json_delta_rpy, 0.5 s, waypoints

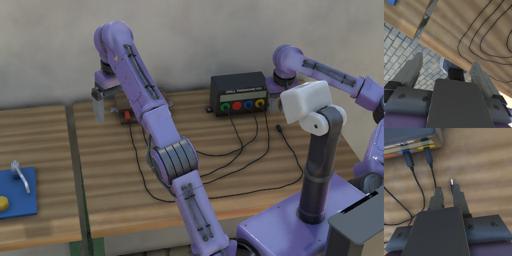R 525 -355 74, 17 -8 -98, -41 -91 0, 22. L 542 224 285, 0 0 -100, 0 -100 0, 94. Base. Camera -641 915 1227, 63 -50 -59, -61 -79 3

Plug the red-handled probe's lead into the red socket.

{"right": {"position": {"x": -24.0, "y": 1.1, "z": 1.3}, "rotation": {"roll": 0.1, "pitch": 0.5, "yaw": 0.0}}, "left": {"position": {"x": 0.5, "y": 0.5, "z": -0.3}}}
